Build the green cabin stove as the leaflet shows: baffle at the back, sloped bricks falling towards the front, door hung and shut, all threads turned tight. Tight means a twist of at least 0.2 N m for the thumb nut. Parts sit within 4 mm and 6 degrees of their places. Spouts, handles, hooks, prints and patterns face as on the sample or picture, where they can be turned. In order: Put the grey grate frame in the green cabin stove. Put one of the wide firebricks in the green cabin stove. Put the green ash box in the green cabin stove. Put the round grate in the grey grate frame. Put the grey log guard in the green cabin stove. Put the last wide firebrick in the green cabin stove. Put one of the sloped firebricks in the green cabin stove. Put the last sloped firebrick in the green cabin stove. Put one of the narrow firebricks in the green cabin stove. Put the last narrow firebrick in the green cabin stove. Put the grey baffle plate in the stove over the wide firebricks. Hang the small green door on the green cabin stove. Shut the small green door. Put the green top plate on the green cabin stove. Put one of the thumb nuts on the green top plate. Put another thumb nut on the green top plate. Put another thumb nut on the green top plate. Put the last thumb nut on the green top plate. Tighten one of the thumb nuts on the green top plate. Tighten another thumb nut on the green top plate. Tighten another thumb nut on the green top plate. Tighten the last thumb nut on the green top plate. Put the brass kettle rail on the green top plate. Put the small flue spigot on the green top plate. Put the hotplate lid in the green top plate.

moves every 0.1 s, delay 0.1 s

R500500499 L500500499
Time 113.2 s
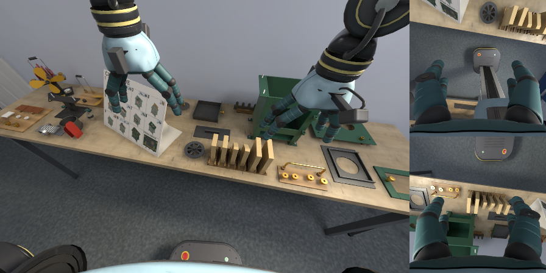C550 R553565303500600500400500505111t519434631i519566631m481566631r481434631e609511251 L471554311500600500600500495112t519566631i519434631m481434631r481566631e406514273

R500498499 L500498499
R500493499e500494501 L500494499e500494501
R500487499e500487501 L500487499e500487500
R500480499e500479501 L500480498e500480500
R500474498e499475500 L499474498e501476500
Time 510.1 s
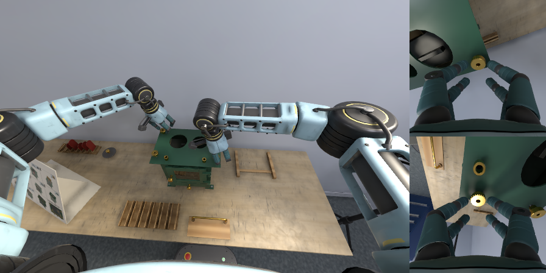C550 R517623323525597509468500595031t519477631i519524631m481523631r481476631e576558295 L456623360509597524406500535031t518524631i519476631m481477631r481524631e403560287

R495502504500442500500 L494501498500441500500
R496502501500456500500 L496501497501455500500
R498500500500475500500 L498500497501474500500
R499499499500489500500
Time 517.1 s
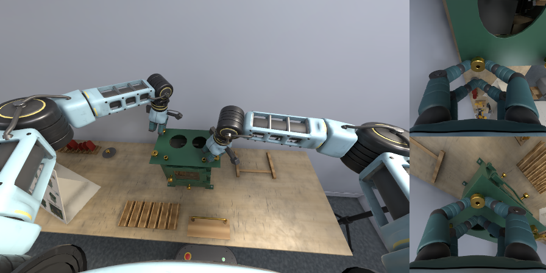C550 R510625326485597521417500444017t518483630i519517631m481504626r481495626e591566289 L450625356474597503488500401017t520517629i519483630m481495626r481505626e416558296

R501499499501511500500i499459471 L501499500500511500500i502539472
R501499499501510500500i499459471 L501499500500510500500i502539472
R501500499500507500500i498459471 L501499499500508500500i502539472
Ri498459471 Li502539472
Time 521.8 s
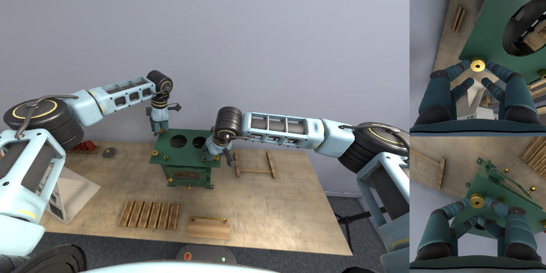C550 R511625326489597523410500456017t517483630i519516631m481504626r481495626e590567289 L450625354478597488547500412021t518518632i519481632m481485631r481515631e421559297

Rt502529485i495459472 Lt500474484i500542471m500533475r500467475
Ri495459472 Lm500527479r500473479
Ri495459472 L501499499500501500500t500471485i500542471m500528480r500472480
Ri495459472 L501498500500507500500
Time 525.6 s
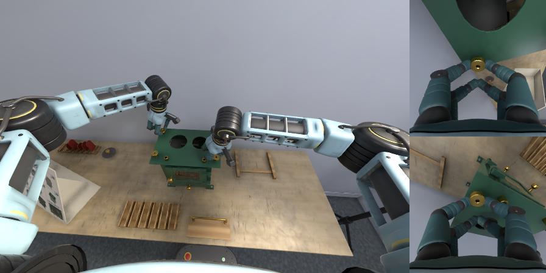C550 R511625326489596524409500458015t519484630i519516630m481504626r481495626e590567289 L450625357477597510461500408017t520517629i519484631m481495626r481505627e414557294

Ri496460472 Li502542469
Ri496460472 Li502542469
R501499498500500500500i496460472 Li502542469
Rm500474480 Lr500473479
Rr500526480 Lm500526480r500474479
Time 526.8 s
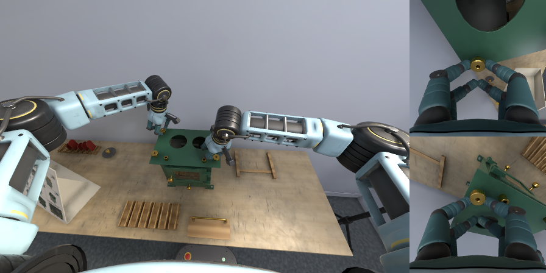C550 R511625327489596524409500458017t519483630i519517631m481507626r481492625e589567289 L450625357477597510460500408021t520518630i519481632m481492625r481508626e414557294

Rt500492501i500507500m500514504r500487504 Lt499508501i500494499m500487504r500513504
Rt499495501i500506500m500512504r500489504 Lt499503501m500489504r500512504
Ri500503501m500508503r500492503 Li500499500m500492503
R500497498500496500500i500501500 L500496499500496500500
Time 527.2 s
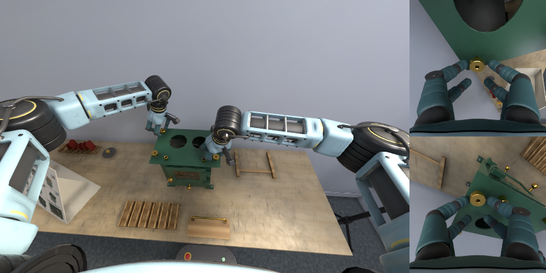C550 R511625327489596524409500458032t519476631i519524631m481521629r481479629e589567290 L450625357477597511459500409034t519526631i519475631m481479629r481521630e413557294

R500490495500489500500 L500489498500489500500i500501500
R506480493499480499500 L500481496500480500500
R518470493498472498500 L499474493501471500500
R536467495497468496500 L498474491501464499500
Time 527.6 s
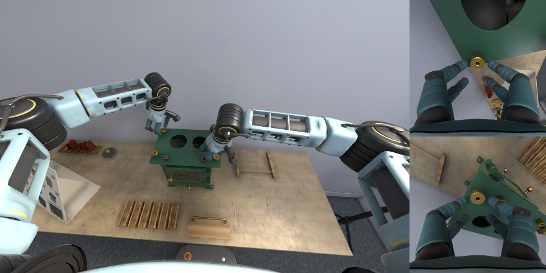C550 R511622326487597522415500448033t518475631i519525631m481525631r481475631e591565289 L450622357476597508470500405033t519524631i519476631m481475631r481525631e414556294

R555472496496468495500 L497479489501460498500
R569479496495470494500m500499500r500501500 L497485488501458497500m500501500r500499500
R576483496494471493500 L496490488502458497500
R578484496494472492500 L495492488502458498500
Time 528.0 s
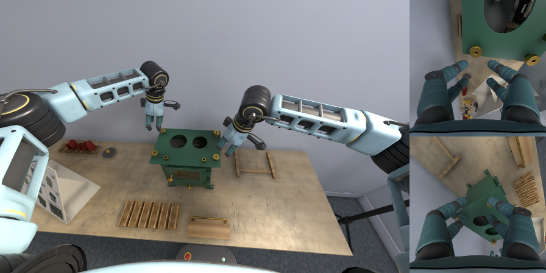C550 R527612325485598513439501420033t518475631i519525631m481525631r481475631e603560282 L449615354477597498514502401032t519524631i519476631m481475631r481525631e414554295

R579485496495472491500 L494493487502458498500
R577485496496473491500 L494494487502458498500
R573486496497474491500 L495494487503458498500
R564488496498477491500 L494494487503457498500
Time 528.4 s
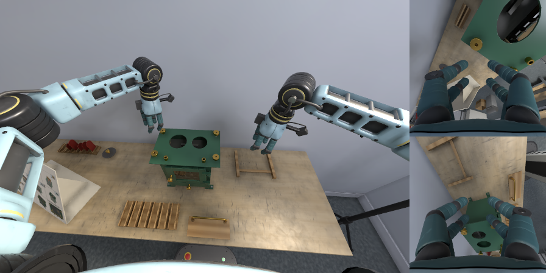C550 R553607324491600504469501405033t518475631i519525631m481524631r481476631e615557271 L447612350483598490560503420032t519524631i519476631m481475631r481524631e411554293

R552490496498481493500 L494494487503457498500
R537493497498487495500 L494494487503457498500
R521496498499493497500 L494495487503458499500
L494494487503458499500
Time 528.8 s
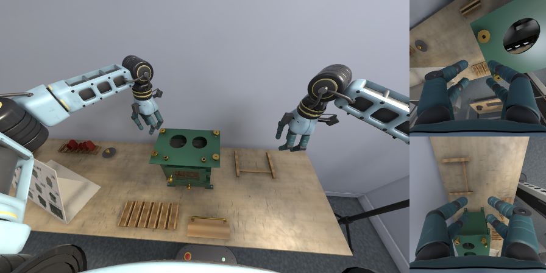C550 R571604324498600501491500400033t518475631i519525631m481524631r481476631e621556263 L446610346490599487589504455032t519524631i519476631m481476631r481524631e406555290

L494494487503458499500e485497489
R499499499500500499500 L494494487503458500500e486496489
L495494486503457500500
L495495486503457501500
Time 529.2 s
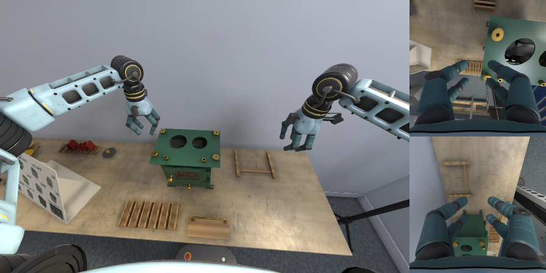C550 R575603324500600500495500400033t518475631i519525631m481524631r481476631e621556262 L444609342497599488600503504032t519524631i519476631m481476631r481524631e400554286

L495494486503457501500
R500500499 L495494486503458501500
L495494487503458501500
L495494487503458502500
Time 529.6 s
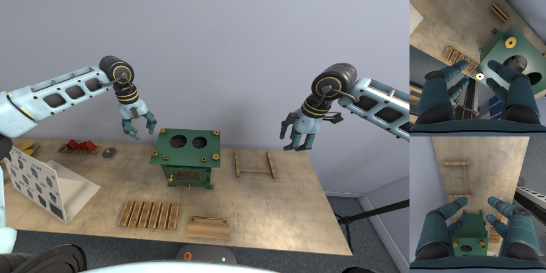C550 R575603324500600500495500400033t518475631i519525631m481524631r481476631e621556263 L443607337502600492582503558032t519524631i519476631m481476631r481524631e395554281

L495494487503458502500
L495494487502458502500
L496495487502460502500
L497495488502465502500
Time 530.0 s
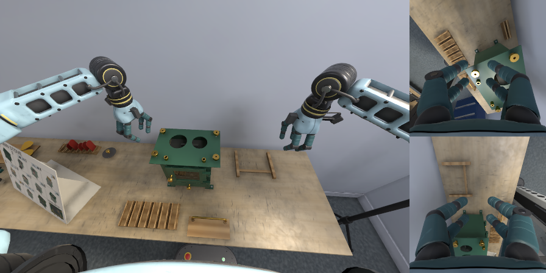C550 R575603324500600500495500400033t518475631i519525631m481524631r481476631e621556263 L441605333502600497544501590032t519524631i519476631m481476631r481524631e390554276

L497496491502472502500e495496493
Re500497501 L498497493501480501500
hold
hold
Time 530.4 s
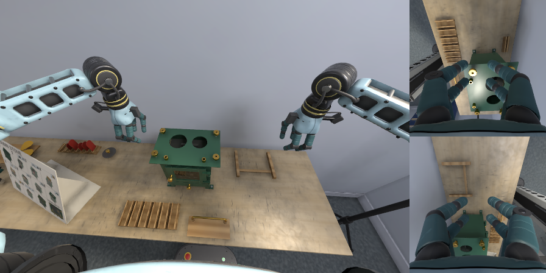C550 R575603324500600500495500400033t518475631i519525631m481524631r481476631e621556263 L440603330500600500509500600032t519524631i519476631m481476631r481524631e388552273

hold
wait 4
L499500499
hold
hold
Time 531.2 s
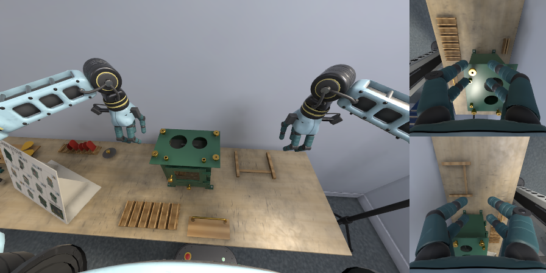C550 R575604324500600500495500400033t518475631i519525631m481524631r481476631e621556263 L440604330500600500505500600032t519524631i519476631m481476631r481524631e388552273

R499499499
hold
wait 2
B500502500
B500511500
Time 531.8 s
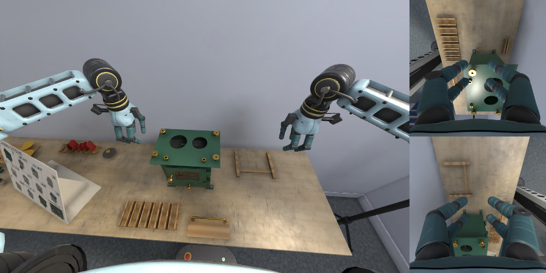C550 R575604324500600500495500400033t518475631i519525631m481524631r481476631e621556263 L440604330500600500505500600032t519524631i519476631m481476631r481524631e388552273

B500524500
L495500499 B500536500
B500546500
B500553500
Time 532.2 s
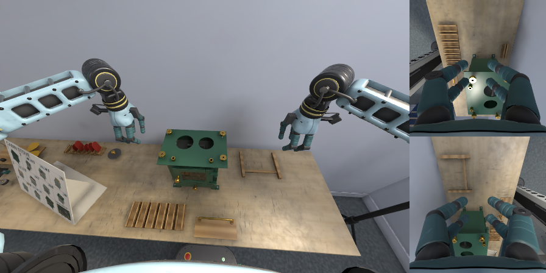C550 R573604324500600500495500400033t518475631i519525631m481524631r481476631e618556264 L438604330500600500505500600032t519524631i519476631m481476631r481524631e385552273

B500556500
B500556500
B499552500
B499545500
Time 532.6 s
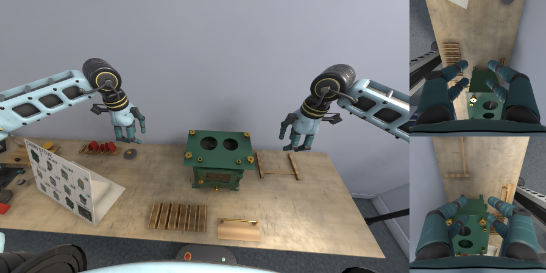C550 R575604324500600500495500400033t518475631i519525631m481524631r481476631e625556263 L440604330501600500505500600032t519524631i519476631m481476631r481524631e392552273

B500535500
B500524500
B500511500
hold
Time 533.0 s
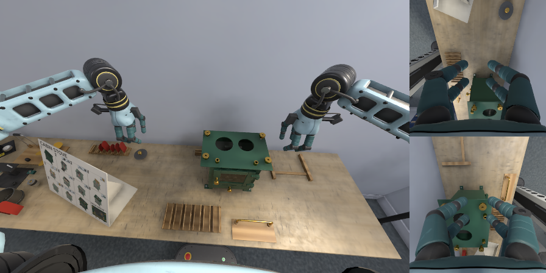C550 R576603324501600500495500400033t518475631i519525631m481524631r481476631e624556263 L441604330501600500505500600032t519524631i519476631m481476631r481524631e391552273

R505501498
hold
hold
hold
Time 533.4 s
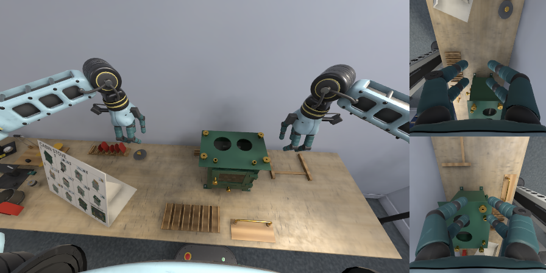C550 R574604324500600500495500400033t518475631i519525631m481524631r481476631e620556263 L439604330500600500505500600032t519524631i519476631m481476631r481524631e387552273

hold
hold
hold
hold
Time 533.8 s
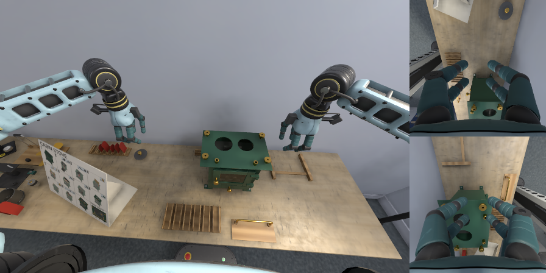C550 R575604324500600500495500400033t518475631i519525631m481524631r481476631e621556263 L440604330501600500505500600032t519524631i519476631m481476631r481524631e389552273

hold
hold
hold
R499500502500491501500t500502500i500498500m500497500r500502500 L512502498501491498500t500498500i500503500m500503500r500498500
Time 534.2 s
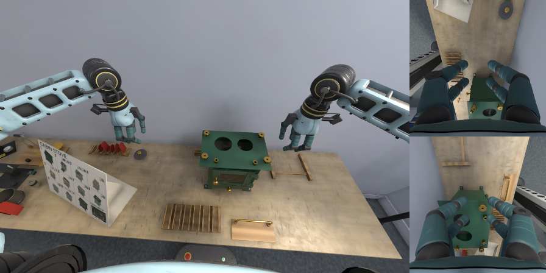C550 R575604324500600500495500400033t518475631i519525631m481524631r481476631e621556263 L440604330500600500505500600032t519524631i519476631m481476631r481524631e388552273

R499502505499481501500t500505499i500493498m500492498r500507498 L527503497501482497500t500495499i500508498m500508498r500492498
R498503508498470502500t500502500i500497500m500497500r500503500 L543506496501472495500t500498499i500504499m500503499r500497499
R498504510498463502500t500499500i500500501m500502500r500499500 L552507496502466494500t500501500i500498500m500498500r500501500
R497504512498459503500r500497501 L558508495503461493500m500496501r500504501
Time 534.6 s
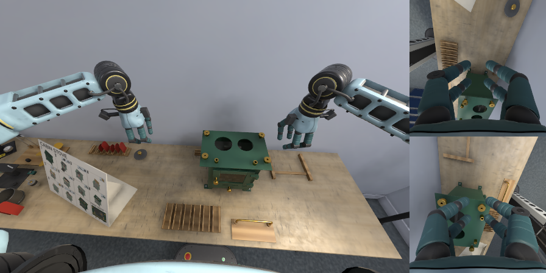C550 R574605326499600498519498402026t518478631i519521630m481520630r481480630e620556265 L450606330504600502483499598024t519521630i519481630m481480630r481520630e390553276

R497504512498457503500 L560508494503459493500
R496503512497456503500i500501500 L562508494504458493500
R496503512497456503500 L562509494505458493500e532501527
R496504512497456502500 L563509493506458493500e538501528
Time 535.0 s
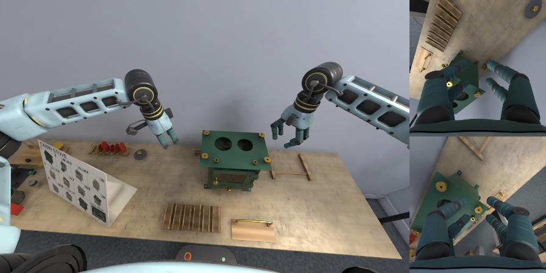C550 R573606330497600493565497424030t518476631i519523631m481523631r481477631e617557269 L470609329508599509438498579030t519523631i519477631m481477631r481523631e398554284

R497504512498456502500 L562509494506459494500e543500528
R497504512498456502500 L560509494506460494500
R496504512497456501500 L556509494506463495500
R496504512497456501500 L545512495505470496500
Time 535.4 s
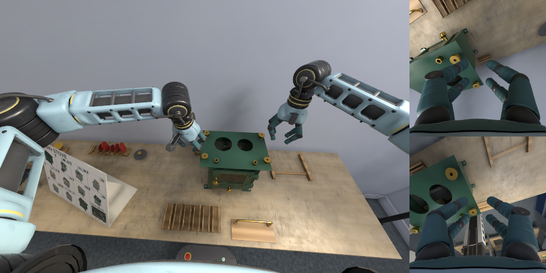C550 R572608335500599489594497467031t518476631i519523631m481523631r481477631e612558274 L491612327507598520409499540031t519523631i519477631m481477631r481523631e412554294

R495504512497456500500 L531514496504479497500
R495503512497457500500 L516511498503488498500
R494503512497457500500 L506506498
R494503511497456499500
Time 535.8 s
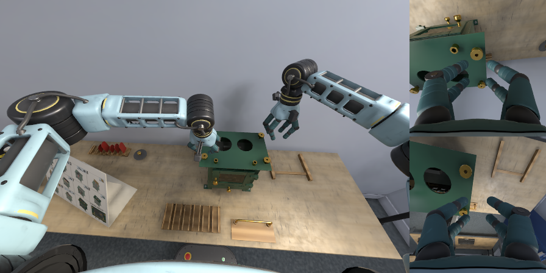C550 R570610339506599485598497519031t518476631i519523631m481523631r481477631e606558280 L502616327504597525401500517031t519523631i519477631m481477631r481523631e424556299

R495504511497456498500
R495504511497456498500
R495504512497456498500
R495504512497456498500
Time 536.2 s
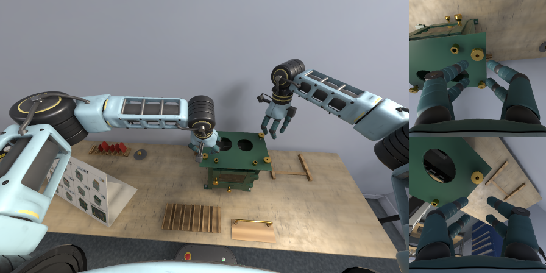C550 R569611344515598487575497566031t518476631i519523631m481523631r481477631e601558284 L502617327504597526401500517031t519523631i519477631m481477631r481523631e425557299

R496503511498456497500
R496503511498457497500
R496504510498460497500
R496508507498469498500
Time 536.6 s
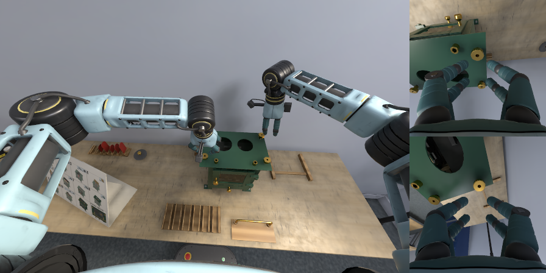C550 R568613348523597494532498595031t518476631i519523631m481523631r481477631e597557286 L502617327504597526401500517031t519523631i519477631m481477631r481523631e425557299

R498512505499479499500
R499510502499488499500
R499506500
hold
